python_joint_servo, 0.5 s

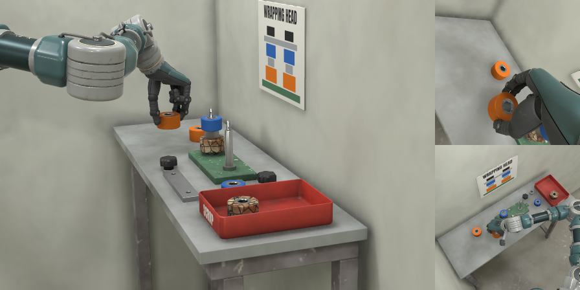R joints 71 65 -73 118 57 -67 46, 531 -200 85, 0 -1 -100, 99 17 0, 46, tips 16 14 124, 24 75 125, 6 76 125, -10 40 61, -21 40 56. Torso joints 633. Base. Camera -349 -1557 455, 58 77 -26, 79 -61 -3
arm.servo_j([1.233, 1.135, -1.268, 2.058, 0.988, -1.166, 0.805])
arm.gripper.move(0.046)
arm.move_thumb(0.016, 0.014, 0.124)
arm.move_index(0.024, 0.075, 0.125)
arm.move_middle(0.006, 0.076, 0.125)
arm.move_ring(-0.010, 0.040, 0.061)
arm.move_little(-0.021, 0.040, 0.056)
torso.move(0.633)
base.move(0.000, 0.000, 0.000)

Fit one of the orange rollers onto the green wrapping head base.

arm.servo_j([1.350, 1.348, -1.220, 1.956, 1.289, -1.135, 0.471])
arm.gripper.move(0.031)
arm.move_thumb(0.016, 0.032, 0.122)
arm.move_index(0.023, 0.066, 0.124)
arm.move_middle(0.006, 0.066, 0.123)
arm.move_ring(-0.010, 0.041, 0.057)
arm.move_little(-0.021, 0.041, 0.053)
